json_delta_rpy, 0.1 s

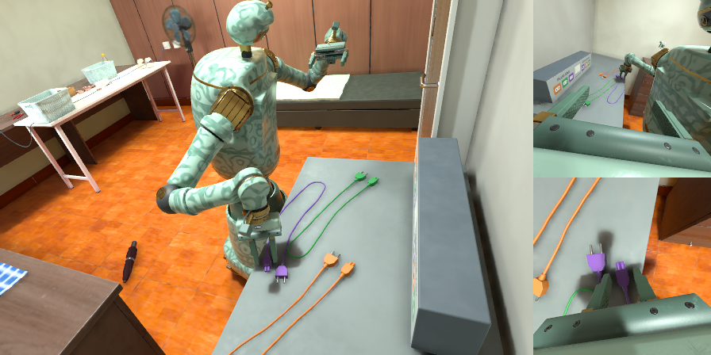R 226 -557 829, 6 -28 -96, -98 -21 0, 38. L 367 129 1120, -14 -97 -19, -99 15 0, 110. Base. Camera 456 -1057 1465, -28 77 -57, 96 21 -18

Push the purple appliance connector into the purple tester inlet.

{"right": {"position": {"x": 0.3, "y": 0.1, "z": -5.5}}}
